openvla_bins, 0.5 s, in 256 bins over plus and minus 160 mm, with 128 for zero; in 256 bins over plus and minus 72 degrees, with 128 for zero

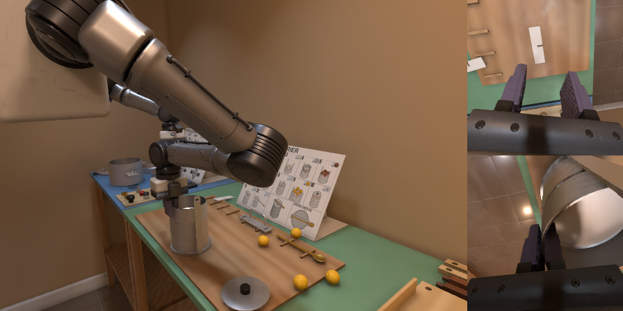R -183 162 817, 3 98 21, 82 -15 55, 6. L -231 8 1087, 12 99 -9, -95 9 -28, 46. Base. Camera 1331, -3 -98 -21

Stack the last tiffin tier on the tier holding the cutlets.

128 129 128 128 128 128 58 128 128 128 128 128 128 124 128 128 128
